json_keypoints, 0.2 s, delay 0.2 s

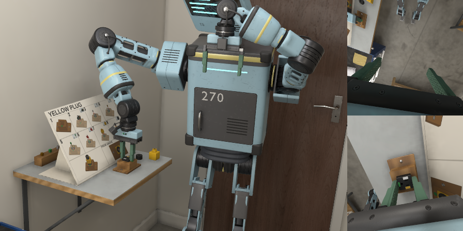R 280 -353 52, 0 0 -100, -16 -99 0, 33. L 365 27 463, 1 0 -100, 0 100 0, 110. Base. Camera 1828 285 714, -92 -27 -27, -29 96 5
{"right": {"points": [280.0, -352.7, 171.7, 284.0, -326.7, 51.6, 275.5, -379.5, 51.8]}, "left": {"points": [363.9, 27.4, 583.5, 364.5, 92.0, 463.2, 364.6, -38.0, 463.7]}, "base": [0.0, 0.0, 0.000]}

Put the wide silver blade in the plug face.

{"right": {"points": [280.1, -352.7, 171.7, 288.0, -302.1, 51.5, 271.5, -404.1, 51.9]}, "left": {"points": [364.1, 27.4, 583.2, 364.6, 92.0, 463.0, 364.7, -38.0, 463.5]}, "base": [0.0, -0.1, 0.000]}
